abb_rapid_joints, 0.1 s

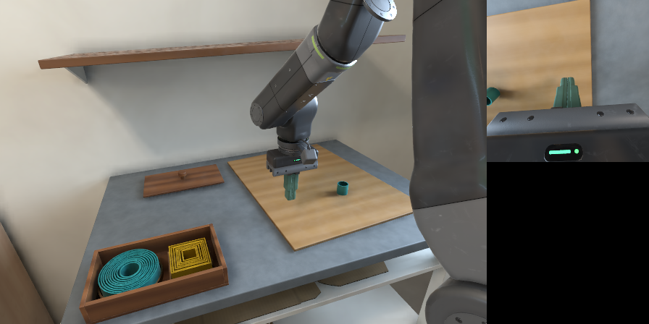R joints -15 29 99 0 49 14, 488 47 70, 4 1 -100, -1 100 1, 0. Torso joints 437. Base. Camera -43 304 437, 88 -23 -42, -28 -96 -5
MoveAbsJ [-15.0,29.2,99.5,-0.2,49.1,14.4], vmax, fine, tool0;
g_MoveTo 0.0;
Set_torso [437.4];
Set_base [0.0,0.0,0.0];

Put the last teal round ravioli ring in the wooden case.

MoveAbsJ [-7.7,30.6,97.2,-0.6,50.7,7.3], vmax, fine, tool0;
g_MoveTo 4.6;
